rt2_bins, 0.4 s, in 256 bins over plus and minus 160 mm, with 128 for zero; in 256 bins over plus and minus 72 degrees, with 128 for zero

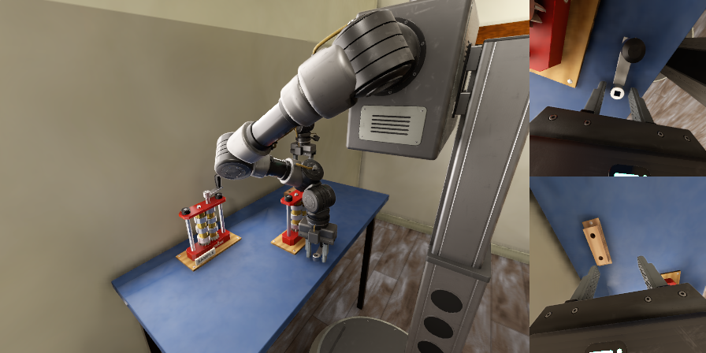R 491 -221 161, 0 1 -100, -100 1 0, 68. L 223 122 16, 0 0 -100, -98 -20 0, 41. Base. Camera -82 706 553, 61 -70 -37, -76 -65 -5

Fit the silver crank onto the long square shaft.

0 128 128 128 128 128 128 97 128 128 128 128 128 128 253 128 128 128
